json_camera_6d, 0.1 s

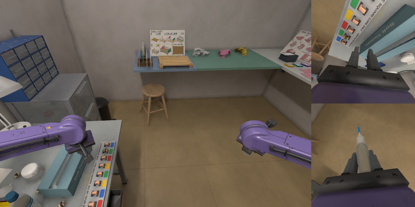R 407 183 625, 45 40 80, 66 45 -60, 34. L -307 202 640, -17 56 81, -87 30 -39, 27. Base. Camera 670, 0 -80 -60
{"right": {"position": [0.407, 0.183, 0.625], "rotation": [0.596, -0.800, 0.063, 0.664, 0.448, -0.599], "gripper": 0.034}, "left": {"position": [-0.307, 0.202, 0.640], "rotation": [0.462, 0.770, -0.439, -0.869, 0.297, -0.395], "gripper": 0.027}, "base": [0.000, 0.000, 0.000]}

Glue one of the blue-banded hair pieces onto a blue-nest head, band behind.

{"right": {"position": [0.407, 0.183, 0.625], "rotation": [0.596, -0.801, 0.062, 0.663, 0.447, -0.600], "gripper": 0.033}, "left": {"position": [-0.329, 0.210, 0.598], "rotation": [-0.122, 0.837, -0.533, -0.992, -0.080, 0.102], "gripper": 0.027}, "base": [0.000, 0.000, 0.000]}
